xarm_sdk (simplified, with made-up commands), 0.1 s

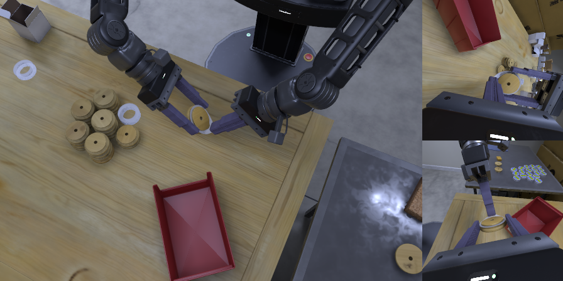R 639 5 224, 4 73 -68, 95 18 25, 68. L 635 54 201, 31 -65 -69, -4 -74 67, 0. Camera 936 201 959, -32 -18 -93, -44 90 -2
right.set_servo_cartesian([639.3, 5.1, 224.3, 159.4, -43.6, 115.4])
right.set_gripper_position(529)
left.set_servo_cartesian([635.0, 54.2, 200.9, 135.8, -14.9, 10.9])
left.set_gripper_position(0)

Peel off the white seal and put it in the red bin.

right.set_servo_cartesian([639.9, 2.7, 224.4, 159.3, -43.4, 115.3])
right.set_gripper_position(452)
left.set_servo_cartesian([633.0, 50.1, 208.9, 136.3, -14.8, 10.9])
left.set_gripper_position(1)
